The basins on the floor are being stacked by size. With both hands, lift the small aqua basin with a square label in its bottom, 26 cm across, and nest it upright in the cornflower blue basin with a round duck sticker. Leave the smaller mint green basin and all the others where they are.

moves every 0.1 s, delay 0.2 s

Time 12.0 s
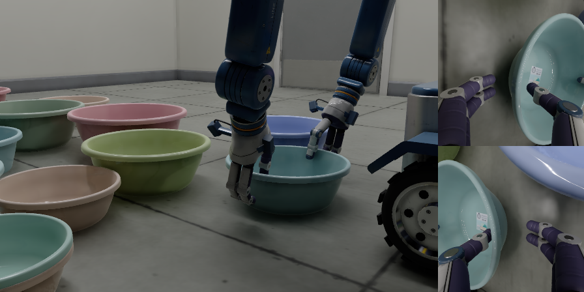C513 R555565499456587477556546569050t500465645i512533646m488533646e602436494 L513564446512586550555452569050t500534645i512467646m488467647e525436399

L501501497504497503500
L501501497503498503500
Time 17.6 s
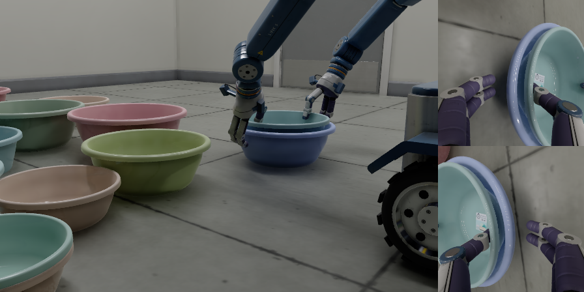C513 R569556577453587483564546561049t500466645i512533646m488533646e632456532 L517557527507580559563450560050t500534646i512467646m488467647e552458441

L498502494
R505500501t500515496 Lt500485496
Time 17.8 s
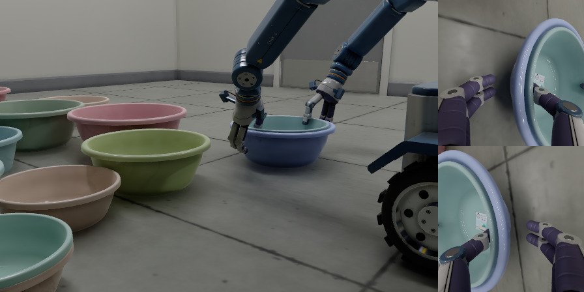C513 R569560577453587483564546561049t500466645i512533646m488533646e632459531 L517560527507580559563450560050t500534646i512467646m488467647e552462441

hold
hold
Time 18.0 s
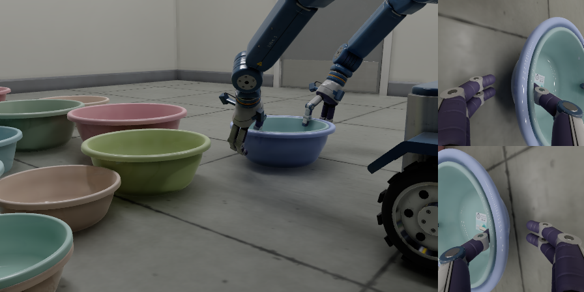C513 R569560577453587483564547561049t500466645i512533646m488533646e632460531 L517561527507580560563450559050t500535646i512467646m488467647e552463441

hold
Rt500516497
Lt500484496
hold
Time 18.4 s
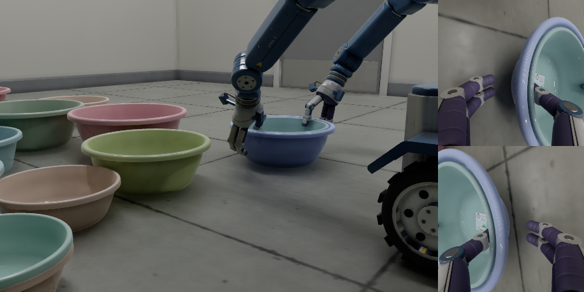C513 R569561577453587483564547561050t500466646i512533646m488533646e632461531 L517561527507580560563450559050t500535645i512467646m488467647e552464441

hold
hold
Rt500516496
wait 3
Rt500517496
hold
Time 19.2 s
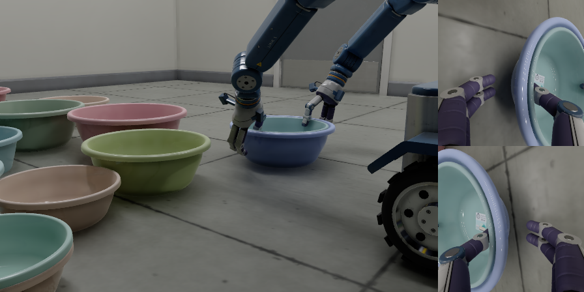C513 R569561577453587483564547561050t500465646i512533646m488533646e632461531 L517561527507580560563450559050t500534645i512467646m488467647e552464441

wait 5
Rt500517495
hold
hold
